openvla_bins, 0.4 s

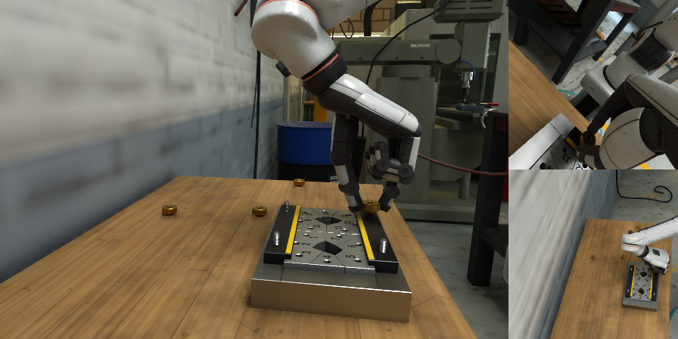R 179 46 605, 2 98 21, 100 -4 8, 9, tips 25 45 177, 22 89 179, 10 63 99, -14 58 89, -30 58 80. Base. Camera 243, 1 -98 -20

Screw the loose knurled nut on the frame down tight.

128 128 128 128 128 128 19 116 129 128 140 127 129 128 128 128 128 128 128 128 128 128 128 128 128
